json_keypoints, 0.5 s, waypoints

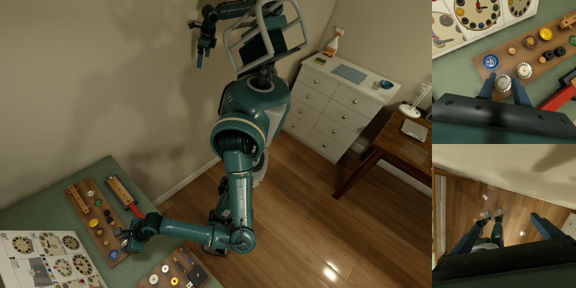R 328 -267 1274, 8 -2 -100, 0 -100 2, 110. L 350 515 883, 52 19 -83, 33 -94 0, 35. Base. Camera 31 741 1810, 11 -67 -73, -95 -28 11
{"right": {"points": [318.3, -264.7, 1393.6, 328.5, -202.5, 1272.6, 327.9, -332.5, 1275.5]}, "left": {"points": [287.3, 492.6, 983.1, 359.1, 488.9, 883.2, 340.6, 541.2, 883.3]}, "base": [0.0, 0.0, 0.000]}

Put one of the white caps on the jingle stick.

{"right": {"points": [318.7, -264.9, 1393.8, 328.8, -202.7, 1272.7, 328.3, -332.7, 1275.7]}, "left": {"points": [286.7, 492.4, 1000.3, 357.8, 490.3, 900.3, 341.3, 538.3, 900.4]}, "base": [0.1, -0.4, -0.001]}
